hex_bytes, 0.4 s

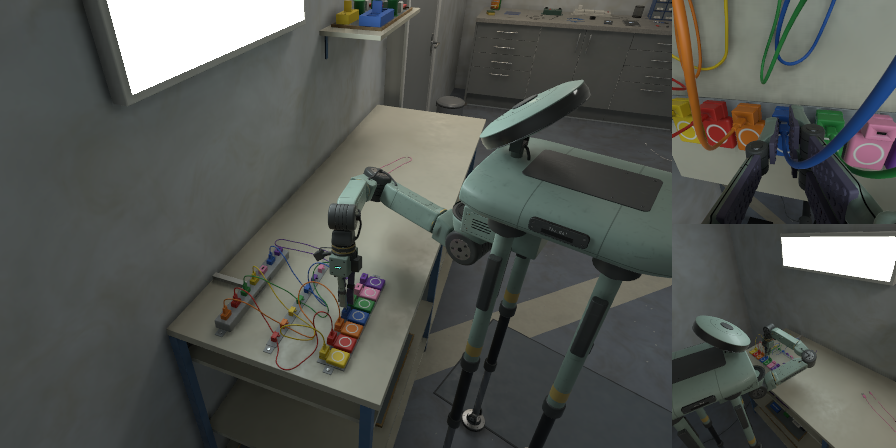R 16 891 908, 1 98 -22, 38 20 91, 10. Base. Camera 1810, 0 57 82, 100 1 0

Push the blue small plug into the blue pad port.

7CB7B98225CD906812FEE800800800
